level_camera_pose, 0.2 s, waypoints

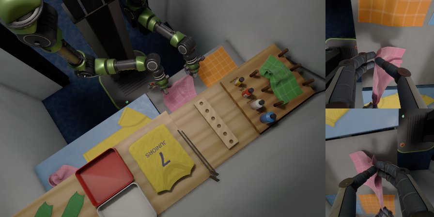R -5 1256 361, 5 100 -7, -53 8 84, 0, tips 0 -14 143, 12 -1 145, -12 2 144. L 165 1261 452, 4 100 -6, 53 -7 -85, 0, tips 0 -2 143, 12 -17 146, -12 -17 146. Base. Camera 1376, 0 98 19, 100 0 0
R499814340505600493447508584000t500500500i500500500m500500500 L541815363504600494553493415000t500500500i500500500m500500500 B500500500

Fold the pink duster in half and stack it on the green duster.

R499814340504600493447508584000t500511496i500490495m500494497 Lt500489494i500512496m500509497
